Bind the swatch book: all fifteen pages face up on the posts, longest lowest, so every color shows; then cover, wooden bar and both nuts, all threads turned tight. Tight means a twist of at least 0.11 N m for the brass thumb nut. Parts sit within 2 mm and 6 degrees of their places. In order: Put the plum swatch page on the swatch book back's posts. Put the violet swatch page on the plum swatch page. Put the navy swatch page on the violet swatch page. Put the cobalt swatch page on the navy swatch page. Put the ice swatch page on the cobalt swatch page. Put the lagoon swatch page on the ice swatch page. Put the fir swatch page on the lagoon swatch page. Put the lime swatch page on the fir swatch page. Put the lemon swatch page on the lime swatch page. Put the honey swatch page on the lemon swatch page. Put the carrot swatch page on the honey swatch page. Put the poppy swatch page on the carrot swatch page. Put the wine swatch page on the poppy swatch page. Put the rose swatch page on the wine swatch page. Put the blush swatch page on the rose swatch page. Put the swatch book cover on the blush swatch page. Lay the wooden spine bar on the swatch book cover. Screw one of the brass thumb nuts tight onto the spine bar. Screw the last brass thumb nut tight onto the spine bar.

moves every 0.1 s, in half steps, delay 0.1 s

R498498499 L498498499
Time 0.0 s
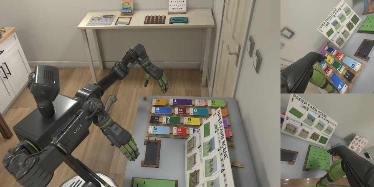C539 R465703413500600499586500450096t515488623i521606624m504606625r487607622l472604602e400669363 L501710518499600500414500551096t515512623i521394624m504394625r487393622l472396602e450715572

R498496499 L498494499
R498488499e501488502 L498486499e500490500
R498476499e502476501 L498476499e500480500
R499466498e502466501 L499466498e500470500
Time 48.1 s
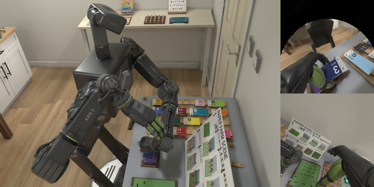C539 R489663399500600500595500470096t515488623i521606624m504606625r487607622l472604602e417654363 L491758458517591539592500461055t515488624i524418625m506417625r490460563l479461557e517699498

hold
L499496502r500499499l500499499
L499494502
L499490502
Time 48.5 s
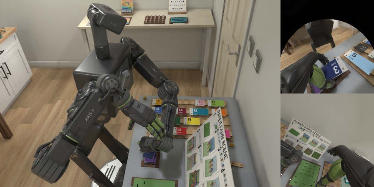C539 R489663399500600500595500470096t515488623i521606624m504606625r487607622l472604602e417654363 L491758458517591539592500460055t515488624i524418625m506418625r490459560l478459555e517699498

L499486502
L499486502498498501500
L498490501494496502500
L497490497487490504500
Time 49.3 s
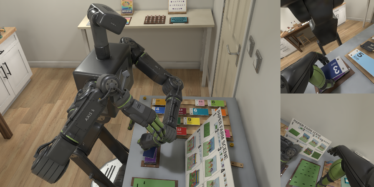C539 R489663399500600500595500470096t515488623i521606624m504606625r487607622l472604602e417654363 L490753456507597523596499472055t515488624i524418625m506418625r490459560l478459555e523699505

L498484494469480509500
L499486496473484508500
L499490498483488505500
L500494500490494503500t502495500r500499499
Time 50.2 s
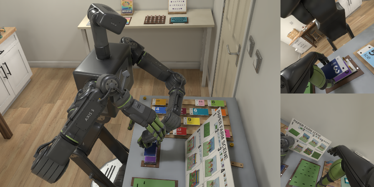C539 R489663399500600500595500470096t515488623i521606624m504606625r487607622l472604602e417654363 L490750453498600500599502487055t516488624i524418625m506418625r490458560l478459555e529703519

Lt499495500i499503500
hold
hold
L500500515499500498500
L502504527
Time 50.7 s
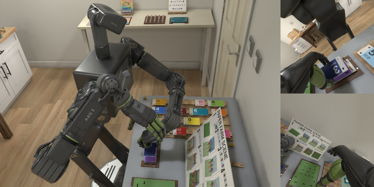C539 R489663399500600500595500470096t515488623i521606624m504606625r487607622l472604602e417654363 L490750453499600500599501487055t515488625i523418625m506418625r490458560l478459555e529703519

L502506527501500498500
L500504519501502498500
L499504511499502498500
L499504504
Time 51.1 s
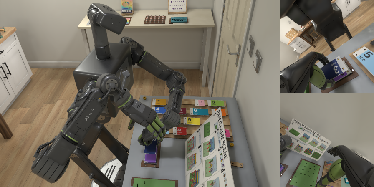C539 R489663399500600500595500470096t515488623i521606624m504606625r487607622l472604602e417654363 L490751458500600501599500487055t515488625i523418625m506418625r490458560l478459555e530703523

L499504502
hold
L501500502
L501500502
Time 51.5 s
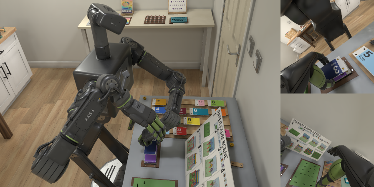C539 R489663399500600500595500470096t515488623i521606624m504606625r487607622l472604602e417654363 L490752458501600500599500487055t515488625i523418625m506418625r490458560l478459555e530704523

L498500501
L496500501
L499500502
hold
L499502502
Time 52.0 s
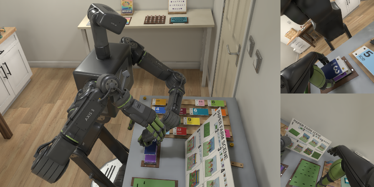C539 R489663399500600500595500470096t515488623i521606624m504606625r487607622l472604602e417654363 L490753458501600500599500487055t515488625i523418625m506418625r490458560l478459555e529704523

L499502502
hold
hold
L499504502
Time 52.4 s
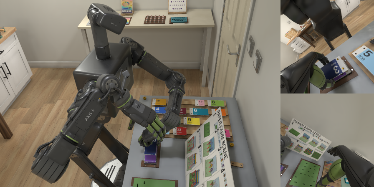C539 R489663399500600500595500470096t515488623i521606624m504606625r487607622l472604602e417654363 L490753458501600500599500487055t515488625i523418625m506418625r490458560l478459555e529704523

L499512502
L499520502
L499526502
L499530502
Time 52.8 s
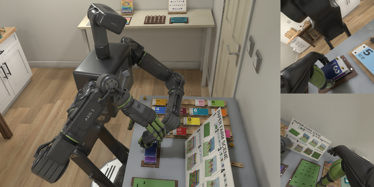C539 R489663399500600500595500470096t515488623i521606624m504606625r487607622l472604602e417654363 L490757458501600500599500487055t515488625i523418625m506418625r490458560l478459555e529705524

L499530502
L499522502
L499514502
L499506502
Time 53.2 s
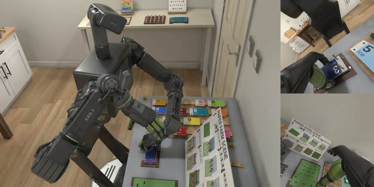C539 R489663399500600500595500470096t515488623i521606624m504606625r487607622l472604602e417654363 L490763458501600500599500487055t515488625i523418625m506418625r490458560l478459555e527708524

hold
hold
L501500502t500496500i500502500m500501500
Lt500499500i500501500
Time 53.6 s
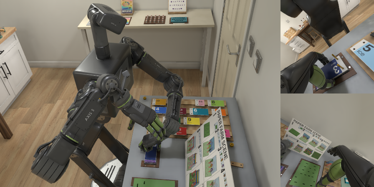C539 R489663399500600500595500470096t515488623i521606624m504606625r487607622l472604602e417654363 L490763458501600500599500487055t515488625i523418625m506418625r490458560l478459555e526708524

L499498502t500501500i500499500m500499500
Lt500503500i500497500m500497500
L499494502t500504500i500496500m500495500
L499492502t500504500m500497500
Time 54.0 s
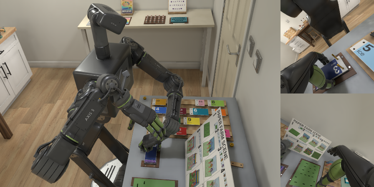C539 R489663399500600500595500470096t515488623i521606624m504606625r487607622l472604602e417654363 L490763458501600500599499487059t515490625i523416625m506416625r490458560l478459555e526708524

L499486502i500498500r500501503l500501502
L499478502r500502503l501502503
L498462501r500502503e513480496
L499448502500498500500r500501503l501501502
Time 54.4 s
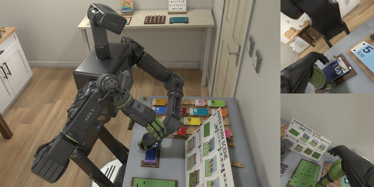C539 R489663399500600500595500470096t515488623i521606624m504606625r487607622l472604602e417654363 L490760458501600500599499487065t515493625i523414625m506413625r490460562l479461557e527707524

L502440512500494500500l500500502
L505442524500488500500
L509456543500476500500r500499502
L512472561500464500500
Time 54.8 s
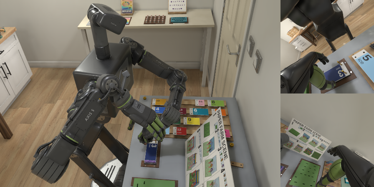C539 R489663399500600500595500470096t515488623i521606624m504606625r487607622l472604602e417654363 L491749460501600500600499491065t515493625i523414625m506413625r490460565l479461559e531703527

L518488578498454501500
L521496588498448501500
L522498592498446501500
L519500590501446502500
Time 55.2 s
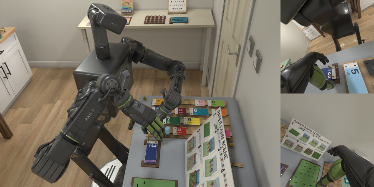C539 R489663399500600500595500470096t515488623i521606624m504606625r487607622l472604602e417654363 L495745476501600500597499524065t515493625i523414625m506413625r490460566l479461559e533703551

L519500590501446502500
L521500590498448501500
L522500592498446501500
L520500592500446500500
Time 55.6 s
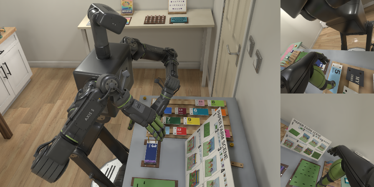C539 R489663399500600500595500470096t515488623i521606624m504606625r487607622l472604602e417655363 L500745497500600499576501565065t515493625i523414625m506413625r490460566l479461559e525699582

L520500592500446500500
L521504590500448500500
L521518590500448500500
L520532586500450500500
